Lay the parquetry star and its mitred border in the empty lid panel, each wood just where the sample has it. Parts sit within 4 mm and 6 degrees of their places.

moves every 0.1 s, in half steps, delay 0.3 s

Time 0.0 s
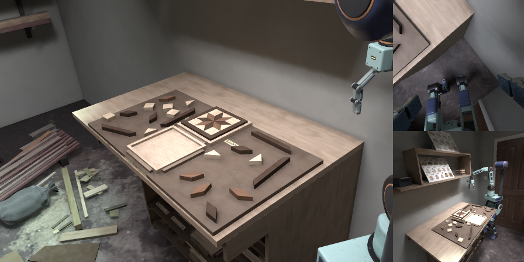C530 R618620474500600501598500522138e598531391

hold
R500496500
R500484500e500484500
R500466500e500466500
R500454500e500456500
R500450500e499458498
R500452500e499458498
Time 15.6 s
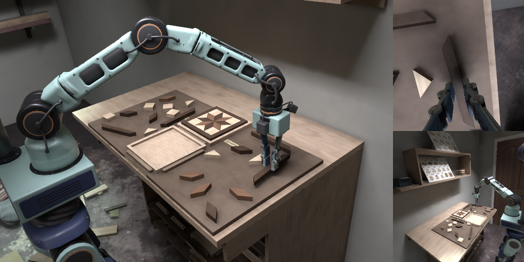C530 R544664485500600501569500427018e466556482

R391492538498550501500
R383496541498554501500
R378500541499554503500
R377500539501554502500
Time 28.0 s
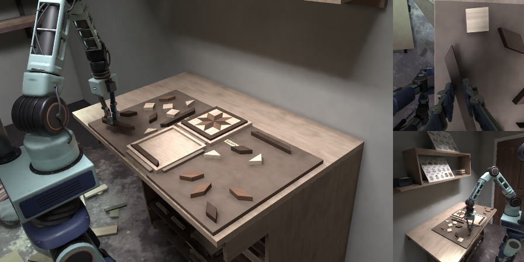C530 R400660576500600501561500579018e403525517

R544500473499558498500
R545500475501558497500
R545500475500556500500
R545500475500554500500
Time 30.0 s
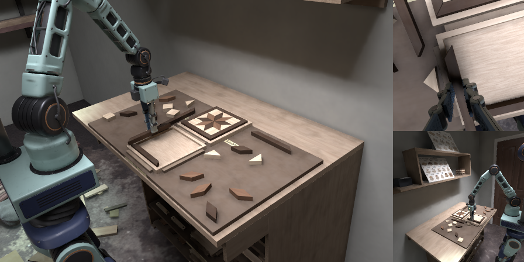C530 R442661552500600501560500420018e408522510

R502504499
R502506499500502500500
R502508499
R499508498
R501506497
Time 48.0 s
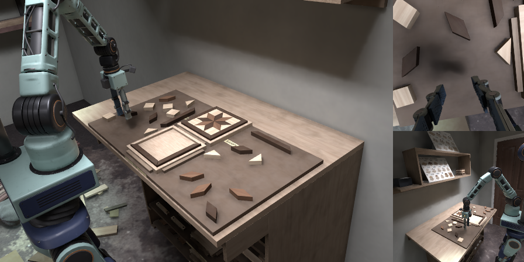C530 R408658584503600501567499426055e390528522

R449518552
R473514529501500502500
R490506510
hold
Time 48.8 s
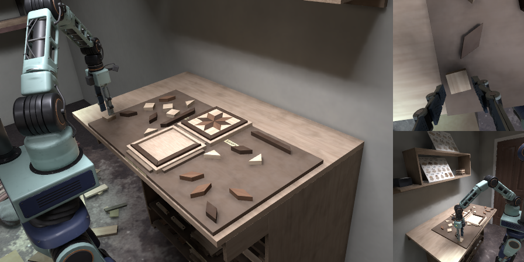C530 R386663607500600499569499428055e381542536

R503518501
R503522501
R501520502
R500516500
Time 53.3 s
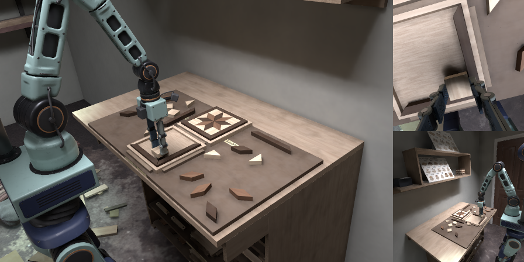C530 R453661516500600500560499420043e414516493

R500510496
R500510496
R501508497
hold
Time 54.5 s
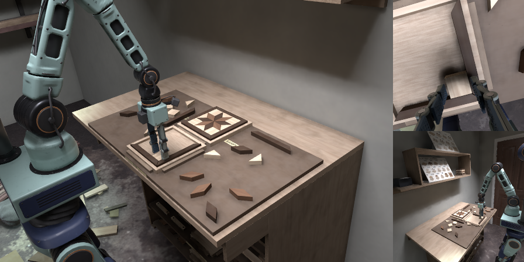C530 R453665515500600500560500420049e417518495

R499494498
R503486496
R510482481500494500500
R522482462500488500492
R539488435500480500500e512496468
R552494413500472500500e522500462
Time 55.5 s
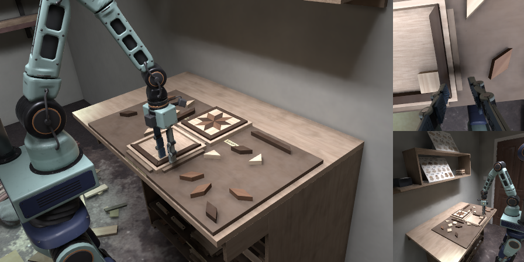C530 R462661499500600500573500432041e418516486

R558502399500468500500
R561502397499466498500
R560502395499466498500
R559504400499468498500
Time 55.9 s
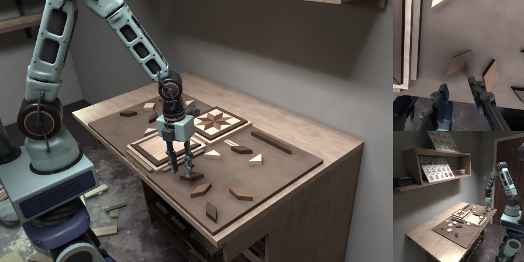C530 R475661476500600500588501453041e427517475

R556508404499470498500
R550510417499472498500
R532508443498480501500
R517506470497490499500
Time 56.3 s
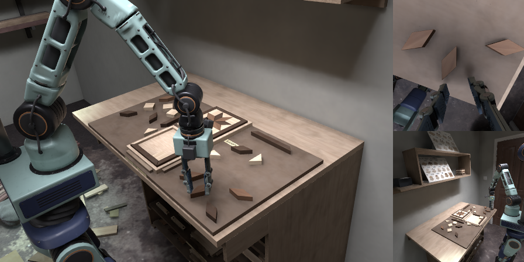C530 R487661456500600501596500473041e435521463

R507502492499496498500
R502500499
hold
hold
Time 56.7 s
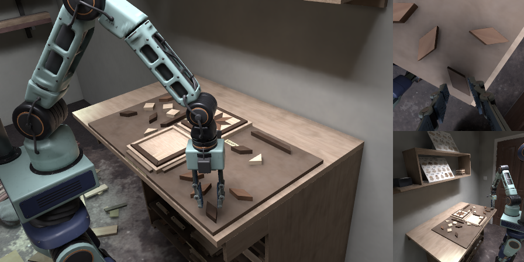C530 R495663443500600500599500488041e441525456

R501510502
R501518502
R501522502
R500520500
R500514500
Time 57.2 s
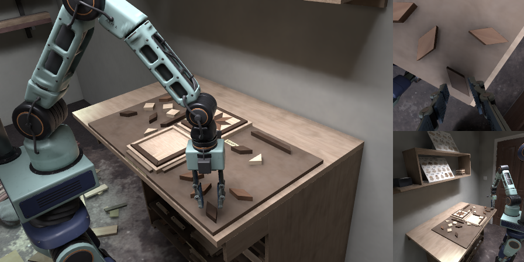C530 R495664443500600500599500488041e441526455

R500508500
R500504500
R500502500500500500481
hold
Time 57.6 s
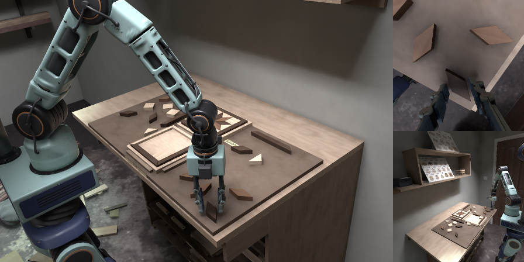C530 R495668443500600500599500488041e444528455

hold
hold
hold
hold
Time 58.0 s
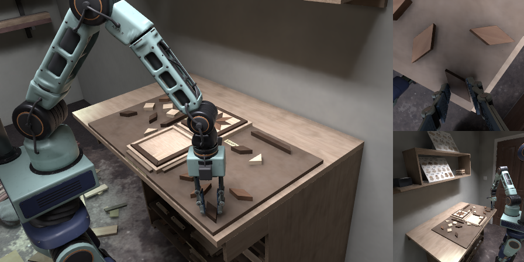C530 R495668443500600500599500488031e444528455

R500498500500500500490
R500486500
R499472503
R494462510500504500500
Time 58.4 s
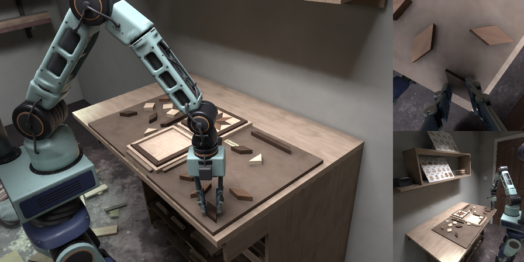C530 R495668443500600500599500488030e444528455

R486462524500508500500
R472472552500514500500
R457486579500522500500
R447494598498526501500
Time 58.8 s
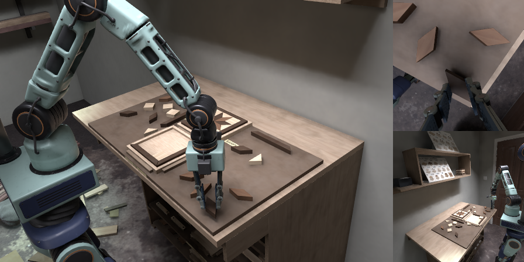C530 R495663444500600500599500487030e441525456

R443498603498528501500
R442500606501530502500
R442500606503530501500
R444500605503530501500
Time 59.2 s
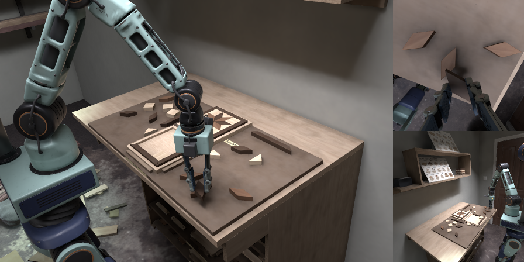C530 R486659460501600499596499473030e433520465

R442500609501530502500
R442500609500530500500
R441500607500532500500
R443500603503530501500e467498551
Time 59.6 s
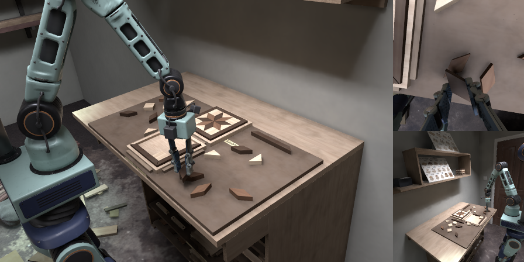C530 R474659483501600500588499452030e425516476

R444502605503530501500e469502552
R447506601500528500500
R453506588500524500500
R465504561503518501500
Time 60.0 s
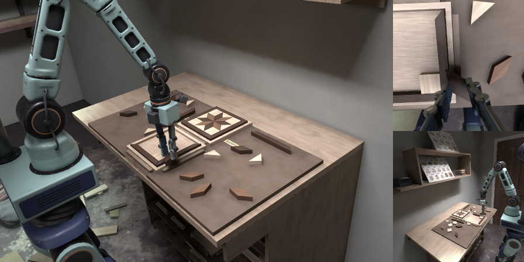C530 R461659506500600499575499433030e418515488

R482502533503510501500
R495502512503504501500
hold
hold
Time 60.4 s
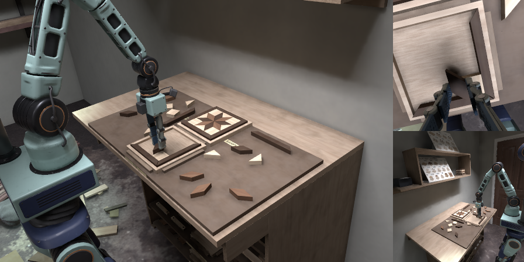C530 R451660524501600499562499421030e412517497

hold
R500500500
R500504500
R500508500
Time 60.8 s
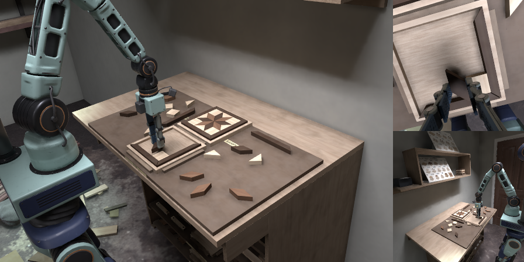C530 R450661525500600500560500420030e413517497

R499510498
R499510498
R499508498
R501510497
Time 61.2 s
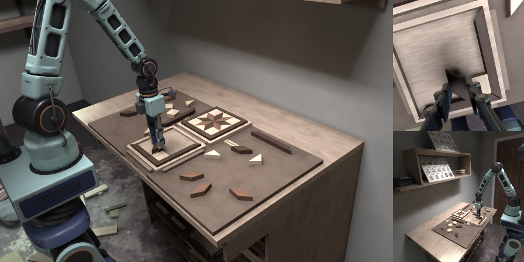C530 R450662526500600500560500420030e413517498

R501510497
R501508497
R499504498
hold
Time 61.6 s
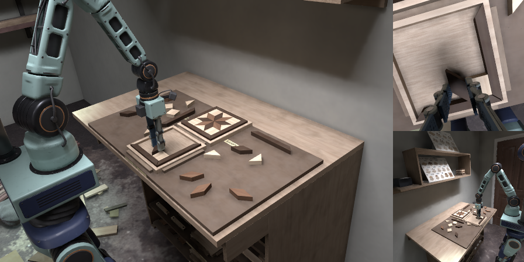C530 R450664525500600500560500420030e414518499

hold
R500500500500500500510
R500500500500500500506
hold
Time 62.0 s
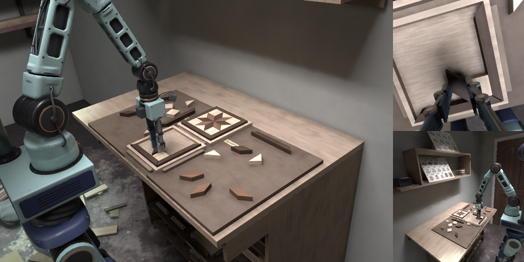C530 R450665525500600500560500420030e415519500

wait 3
R502494499
R503488498500502500500
R514482485500506500500
R531482469500512500505
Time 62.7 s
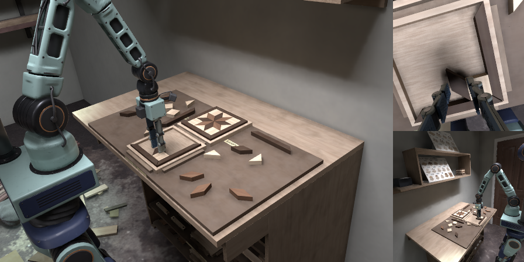C530 R450665525500600500560500420036e415519500

R554488449500520500500
R572494432500528500500
R580498423500530500500
R583500419500532500500
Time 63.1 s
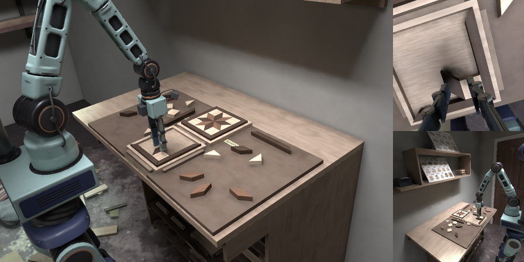C530 R454661521500600500556500417036e415517496

R583500419498532501500
R585500418499532498500
R583500419499532498500
R583500419499532498500
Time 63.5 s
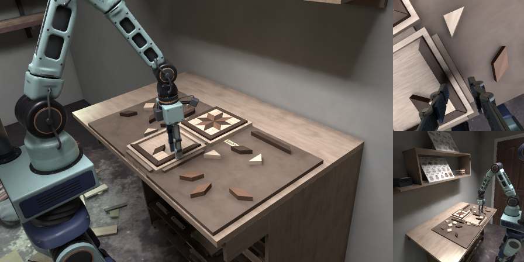C530 R470661505500600500537500407041e423519491

R583500419499532498500
R583502419499530498500
R582502422499530498500
R584504421499532498500
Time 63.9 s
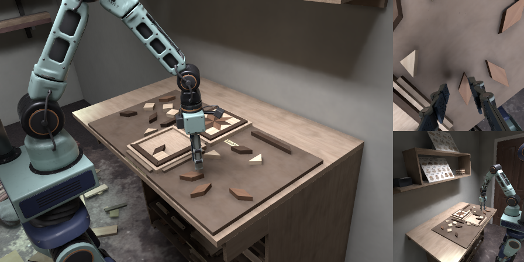C530 R489661488500600500513500401041e433523487

R579508424499530498500
R567510435500526500500
R546508456499518498500
R524504477499508498500
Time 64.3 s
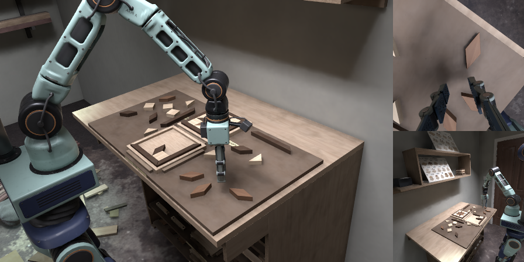C530 R507661470500600500489500401041e445530482

R509502492499504498500
R503500498
hold
hold
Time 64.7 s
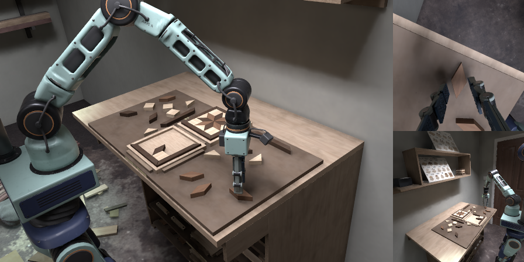C530 R517663460499600500476500403041e453537478

hold
R500508500
R498518501
R497524499
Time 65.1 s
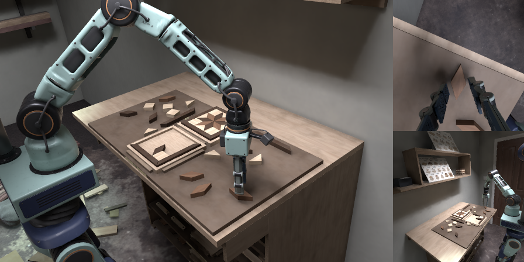C530 R518663459500600500475500403041e453537478

R497522499
R500516500
R500508500
hold
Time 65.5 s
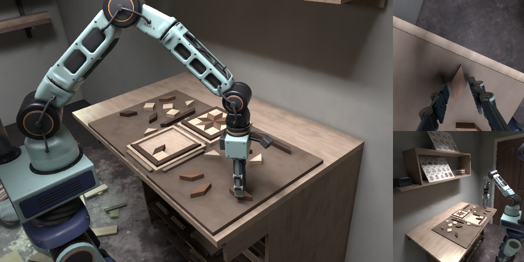C530 R517666459500600500475500403041e454539478

R500500500500500500481
hold
hold
hold
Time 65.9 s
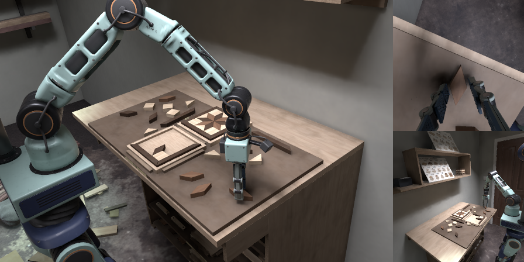C530 R517668459500600500475500403041e455540478

hold
hold
R500498500
R500486500
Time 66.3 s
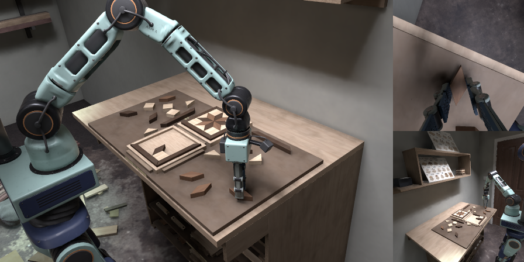C530 R517668460500600500475500403030e455540478

R498472501
R492464509500502500500
R482464521500506500500
R458472549500514500500e458468535
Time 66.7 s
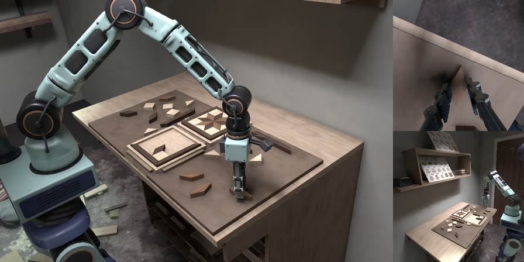C530 R517667460500600500475500403030e455539478

R434484574500522500500
R419494589498526501500
R413498595499528503500
R414500596501528502500
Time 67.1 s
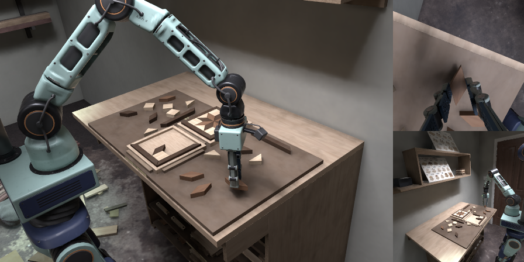C530 R513660465500600500470500405030e448533482

R412500600500530500500
R414500599500530500500
R413500597501528502500
R411502598501528502500
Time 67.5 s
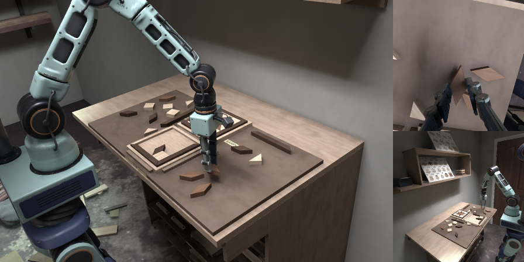C530 R494659485500600500451500413030e434526493

R414502596501528502500
R419504593501528502500
R430506580500524500500
R452506553500518500500
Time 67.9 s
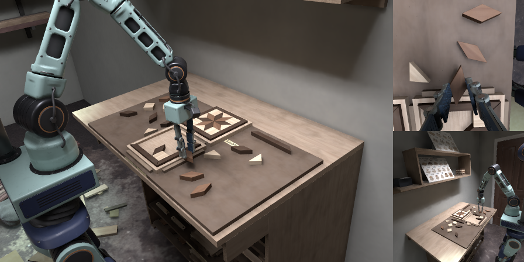C530 R475659507500600499433500426030e420522501

R475504528503510501500
R491502512
hold
hold
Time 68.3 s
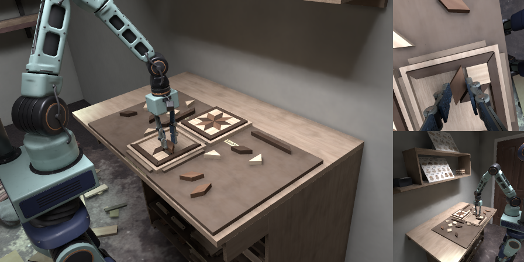C530 R460660523500600499421499439030e409521508

hold
R500502500
R500506500
R499510498
R499510498
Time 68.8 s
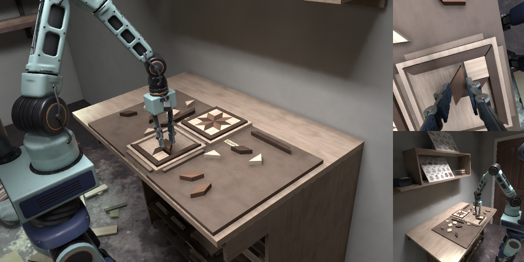C530 R459661525500600500420500440030e409521508

R499510498
R498510497
R498508497
R497508495
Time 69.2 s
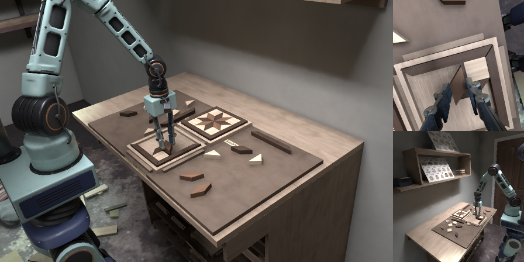C530 R459662525500600500420500440030e410522509

R497508495
hold
hold
R500500500
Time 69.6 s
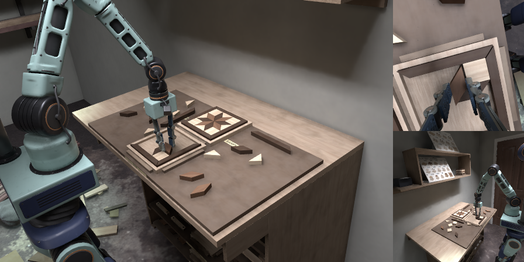C530 R458664524500600500420500440030e411522509

R500500500500500500510
R500500500500500500506
hold
hold
hold
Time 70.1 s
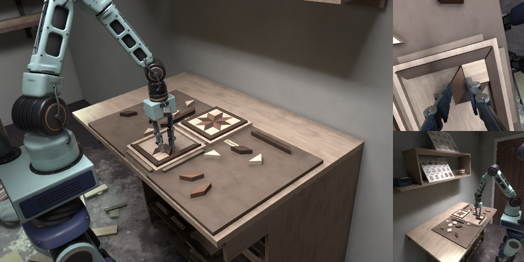C530 R458665524500600500420500440031e411523509

hold
R500494500
R503486498500498500500
R519482496500490500500
R542482493500482500505
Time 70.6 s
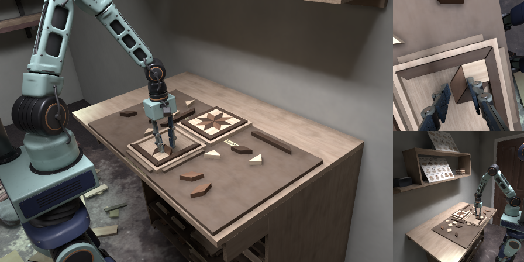C530 R458665524500600500420500440036e411523509

R571488488498468501500
R596494483498456501500
R608500480500450500500
R608504480500450500500
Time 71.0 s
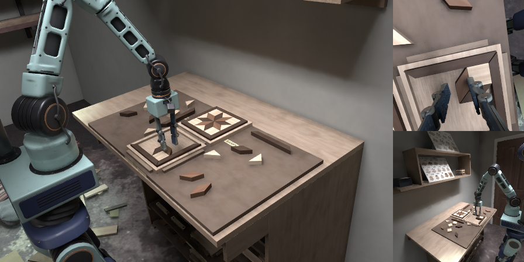C530 R462662523500600500425500434039e412522507

R601508480500452500500
R593510482502458499500
R564508487502472499500
R533506493500484500500
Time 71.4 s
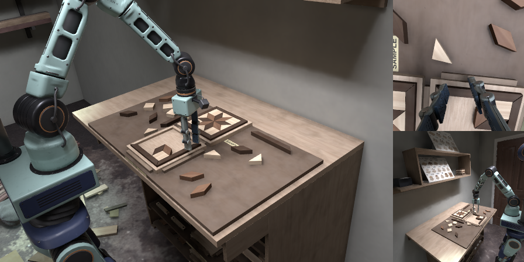C530 R484661519499600499452499412041e426527506

R512504500
hold
R500498500501500497500
hold
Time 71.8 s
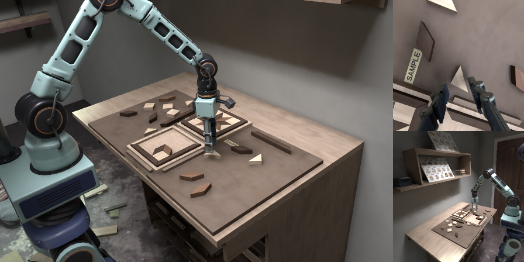C530 R498663516499600500472499404041e437533505

hold
R500510500e500506509
R498520501
R498524501
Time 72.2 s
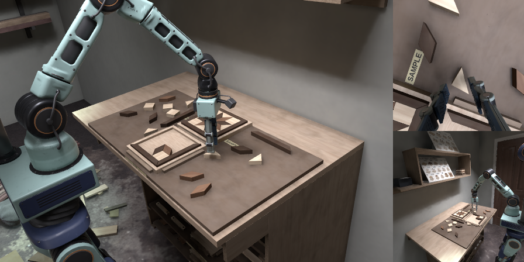C530 R499663516500600500474500403041e437533504

R499522498
R499516498
R500508500
R500504500
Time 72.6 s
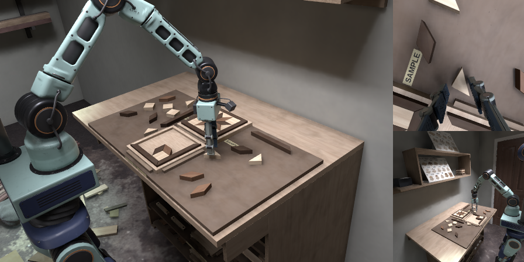C530 R499666516500600500474500403041e438535506

R500502500500502500481
hold
R500500500500500500500
hold
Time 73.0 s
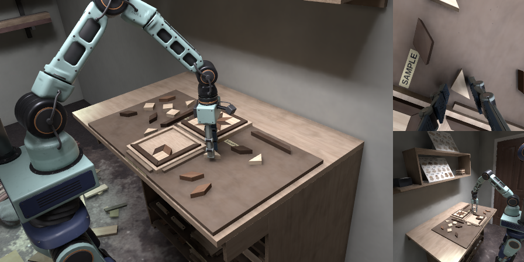C530 R499669516500600500474500403041e439536506

hold
R500500500500500500491
R500498500
R500484500
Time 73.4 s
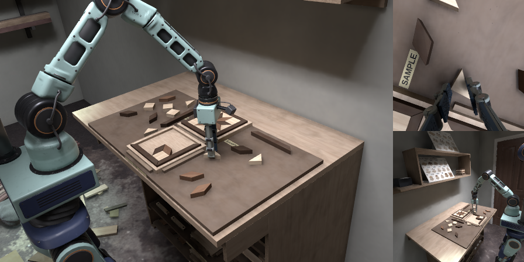C530 R499669516500600500473500404030e439536506

R498470501
R488462502500504500500
R472464504500510500500
R440472511500520500500
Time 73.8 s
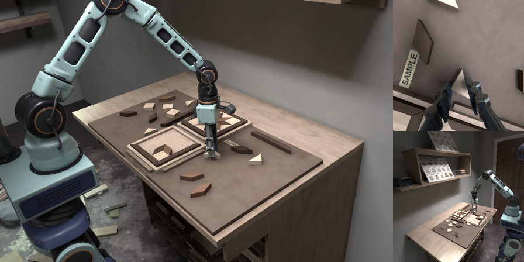C530 R499667516500600500473500404030e438535506

R407484518498530501500
R386494523498538501500
R378498523500542500500
R377500521500542500500
